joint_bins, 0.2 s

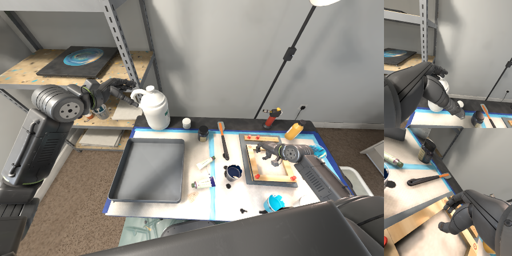R joints -22 43 10 99 54 -46 -16, 387 -418 95, 0 1 -100, 99 17 0, 29, tips 12 19 104, 20 60 105, 6 61 105, -8 35 54, -18 32 49. L joints 35 40 -23 121 52 -63 68, 537 113 439, 16 -76 -63, -99 -12 -11, 81, tips 13 10 103, 18 -89 104, 3 -89 105, -11 -90 102, -24 -88 86. Torso joints 850. Base. Head -10 53. Camera 120 -9 754, 60 -11 -79, -18 -98 0

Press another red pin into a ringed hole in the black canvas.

166 122 118 96 112 121 139 93 128 128 128 128 128 128 128 128 128 128 127 129 128 128 129 128 128 128 128 128 128 128 255 128 128 128 128 128 128 128 128 128 128 128 128 128 128 128 128 128 128 128 128 128
